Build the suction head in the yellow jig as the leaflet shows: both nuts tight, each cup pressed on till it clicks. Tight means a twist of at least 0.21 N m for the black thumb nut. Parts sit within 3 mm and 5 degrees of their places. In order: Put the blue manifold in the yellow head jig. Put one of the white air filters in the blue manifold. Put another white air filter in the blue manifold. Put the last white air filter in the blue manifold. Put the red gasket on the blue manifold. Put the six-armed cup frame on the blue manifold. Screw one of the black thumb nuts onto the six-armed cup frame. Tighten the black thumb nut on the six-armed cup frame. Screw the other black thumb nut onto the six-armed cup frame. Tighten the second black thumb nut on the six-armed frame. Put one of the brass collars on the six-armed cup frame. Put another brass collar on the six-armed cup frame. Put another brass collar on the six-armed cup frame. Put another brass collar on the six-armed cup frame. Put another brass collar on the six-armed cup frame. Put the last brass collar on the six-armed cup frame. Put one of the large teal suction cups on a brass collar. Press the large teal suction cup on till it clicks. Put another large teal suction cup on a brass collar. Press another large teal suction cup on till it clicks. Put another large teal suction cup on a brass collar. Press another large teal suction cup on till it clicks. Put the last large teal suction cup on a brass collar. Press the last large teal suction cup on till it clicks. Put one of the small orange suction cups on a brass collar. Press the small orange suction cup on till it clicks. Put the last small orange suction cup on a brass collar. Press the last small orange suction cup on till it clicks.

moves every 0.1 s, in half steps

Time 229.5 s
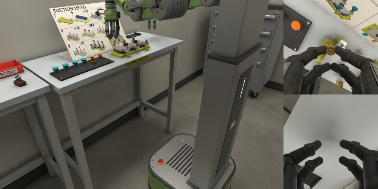C530 R516572617500600500494500400033t519476647i518525647m482524647r482476647e562526557 L458569544499600499520502598011t518513646i518486647m482494644r482507644e500525482

L518526532t500492497
L507520510i500512495m500505498r500495498
Lt501491497
Lt501494498i500508497m500501500r500499500
Lt500496498i500505498m500498501r500502500
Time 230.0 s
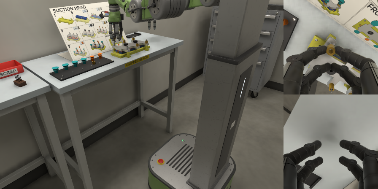C530 R516572617500600500494500400033t519476647i518525647m482524647r482476647e562526557 L461573549499600500520501598011t519513647i518486646m482494644r482507644e500527484

L499500498
L499502498502500499500r500501500
L499502498t500496499
L499506496
L499508496
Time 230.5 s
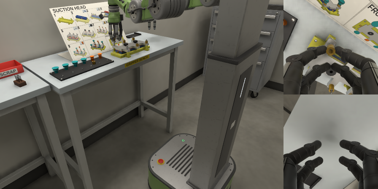C530 R516572617500600500494500400033t519476647i518525647m482524647r482476647e562526557 L460574549500600501520499598012t518514647i518485646m482493644r482509644e500528484

L501510496
L501510498
L501512498
L501510498
L501510498
